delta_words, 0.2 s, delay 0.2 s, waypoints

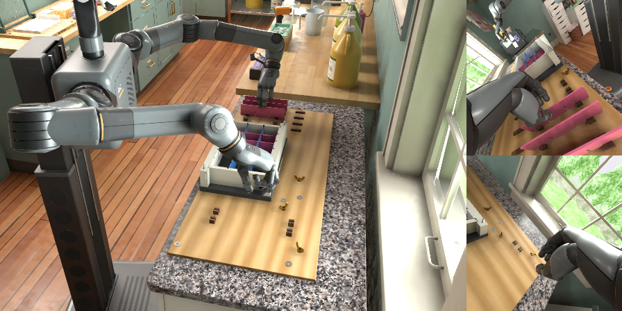R 59 659 866, -1 100 0, 100 1 8, 14, tips 17 32 124, 25 62 124, 6 62 125, -13 40 67. L 120 798 1593, -3 99 -11, 23 11 97, 17, tips 16 -30 123, 25 -63 125, 6 -64 125, -13 -40 67. Base. Camera 874, 0 55 84, 100 0 0

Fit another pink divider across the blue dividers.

R right 0 tipaway 0t500500500i500500500m500500500r500500499 L right 1 down 18 away 1 tipaway 0 open 1t500501500i500501500m500500500r500500499 B500500500
